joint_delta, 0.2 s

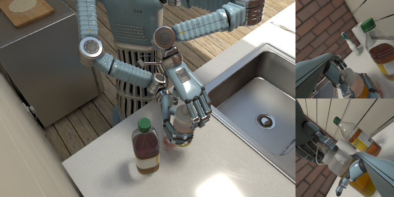R joints 76 -1 -97 74 -30 -63 -154, 516 335 91, 12 99 0, 99 -12 0, 67, tips 16 40 128, 25 123 127, 6 123 127, -11 127 123, -27 138 106. L joints 89 81 -78 123 55 -97 107, 521 307 179, 0 0 -100, -70 -71 0, 91, tips 16 -35 129, 25 -142 128, 7 -142 127, -11 -142 122, -27 -145 106. Torso joints 418. Camera 994 319 867, -58 -17 -80, -24 97 -3

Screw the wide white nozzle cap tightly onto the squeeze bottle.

R501501501502502500498485t499508501i499489499m500494499r500498500l500500500 L493498495503492503508494t500499499i500504500m500505500r500505500l500505500
